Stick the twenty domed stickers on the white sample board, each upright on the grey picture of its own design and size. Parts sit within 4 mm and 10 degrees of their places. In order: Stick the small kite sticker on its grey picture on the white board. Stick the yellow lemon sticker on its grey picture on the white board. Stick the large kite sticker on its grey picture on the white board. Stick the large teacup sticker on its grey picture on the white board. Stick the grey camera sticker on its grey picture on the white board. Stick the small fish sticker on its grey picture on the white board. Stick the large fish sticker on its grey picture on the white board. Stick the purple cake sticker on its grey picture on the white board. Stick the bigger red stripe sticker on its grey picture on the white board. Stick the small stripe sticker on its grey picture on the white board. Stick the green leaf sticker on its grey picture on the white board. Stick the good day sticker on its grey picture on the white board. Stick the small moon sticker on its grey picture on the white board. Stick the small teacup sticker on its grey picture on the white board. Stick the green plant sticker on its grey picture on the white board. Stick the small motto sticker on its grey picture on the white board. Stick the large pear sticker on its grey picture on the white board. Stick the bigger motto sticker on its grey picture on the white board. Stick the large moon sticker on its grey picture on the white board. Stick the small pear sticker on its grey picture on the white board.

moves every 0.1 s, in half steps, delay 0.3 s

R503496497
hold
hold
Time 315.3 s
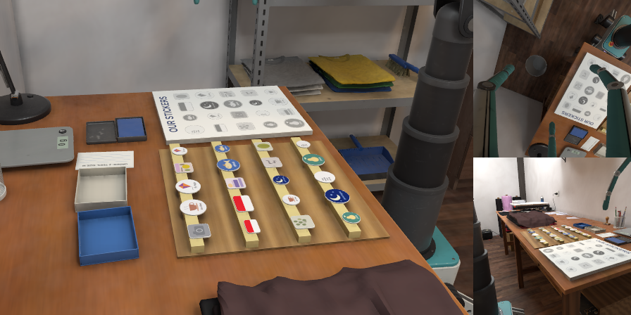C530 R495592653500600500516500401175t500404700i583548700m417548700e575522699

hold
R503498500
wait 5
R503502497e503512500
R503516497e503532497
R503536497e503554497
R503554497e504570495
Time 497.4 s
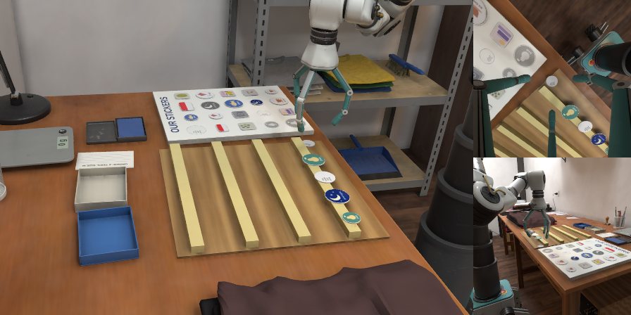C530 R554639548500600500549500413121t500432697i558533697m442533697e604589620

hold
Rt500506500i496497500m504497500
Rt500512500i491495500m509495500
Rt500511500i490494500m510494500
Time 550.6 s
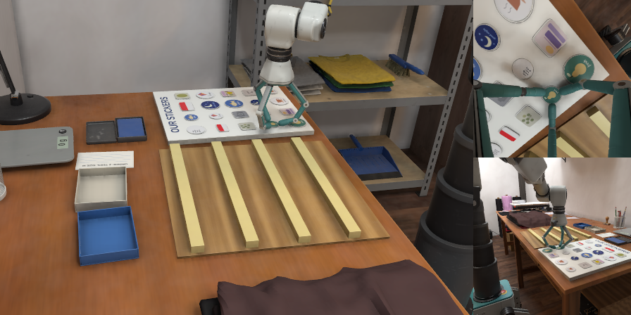C530 R532657567500600500551500414029t500480666i519511667m482510667e578549638

Rt500498500i501501500m499501500
Rt500497500i502501500m498501500
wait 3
R504490498t500497500i503502500m497502500
R501480498t500493501i505503500m494504500
R500462500
R499444502t500496501i503502500
R495418503
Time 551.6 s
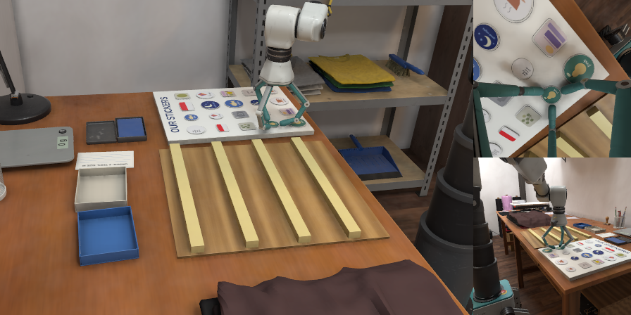C530 R532657567501600500551500414037t500475666i522512667m479512667e578549638

R488398508m499500501
R480384514
R473382519500500500500
R467384524
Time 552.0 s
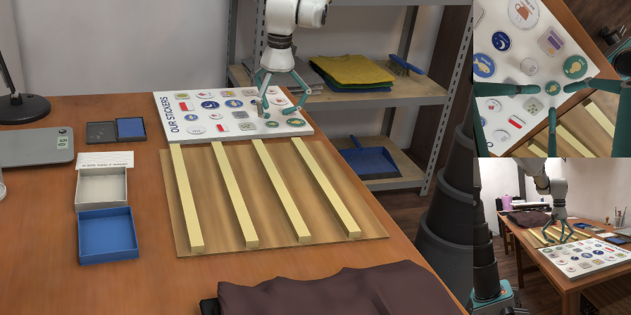C530 R531647567500600500551500414047t500470667i526515667m474515667e579545639

R458388528
R450392534
R446400536
R453418531
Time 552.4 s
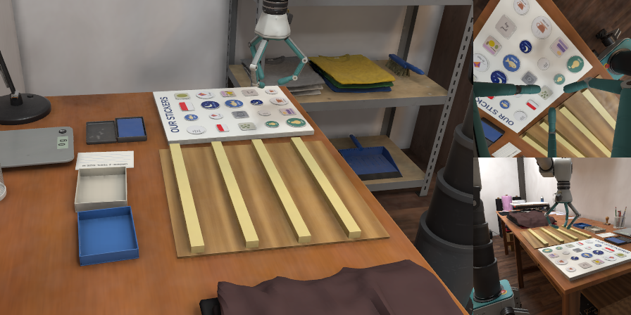C530 R526627571500600500551500414048t500470667i526515667m474515668e580536642

R465440523
R479464516
R489480509
hold
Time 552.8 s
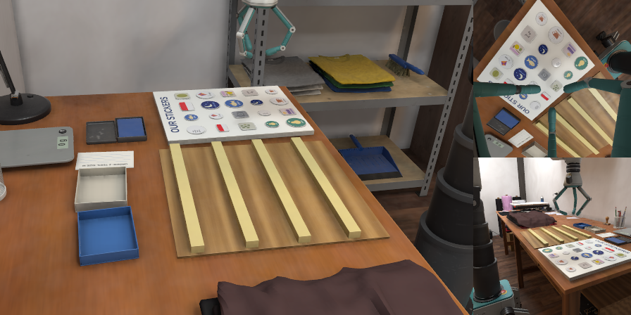C530 R517612577500600500551500414048t500470667i526515667m474515668e580530643

hold
R501496498
hold
hold
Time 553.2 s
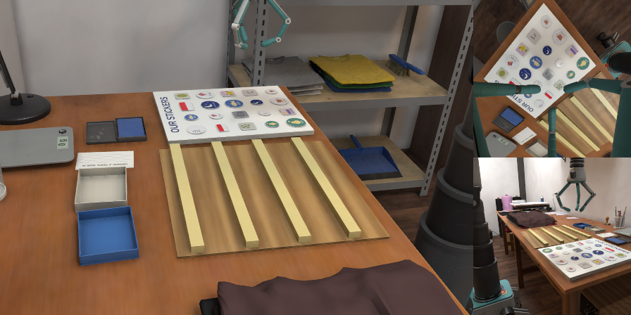C530 R515609579500600500551500414048t500470667i526515667m474515668e580529643

hold
hold
hold
hold
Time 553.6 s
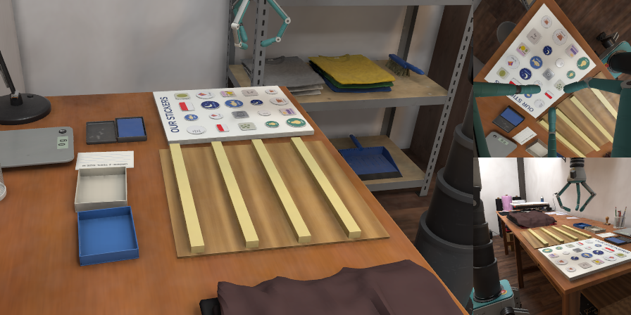C530 R515608579500600500551500414048t500470667i526515667m474515668e580529643

hold
hold
hold
hold
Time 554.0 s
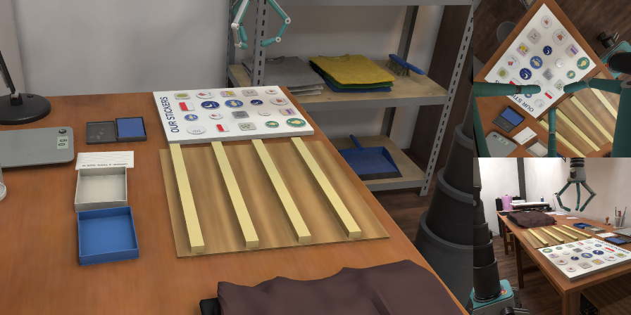C530 R515608579500600500551500414048t500470667i526515667m474515668e580529643

done
